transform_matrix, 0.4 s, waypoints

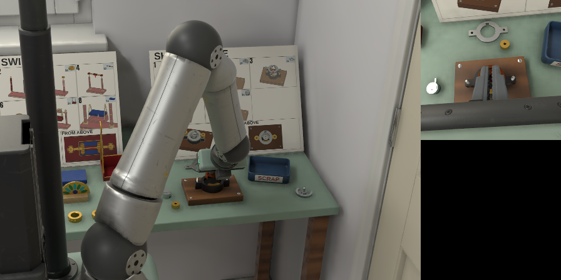R 331 452 73, 1 71 -70, 100 -1 0, 4. Camera -41 -990 995, 21 85 -49, 98 -22 4
matrix: 0.006 1.000 0.008 0.331 0.702 -0.010 0.712 0.452 0.712 0.001 -0.702 0.073; gripper: 0.004

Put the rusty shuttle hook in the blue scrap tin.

matrix: 0.007 1.000 0.008 0.402 0.702 -0.010 0.712 0.478 0.712 0.000 -0.702 0.091; gripper: 0.000
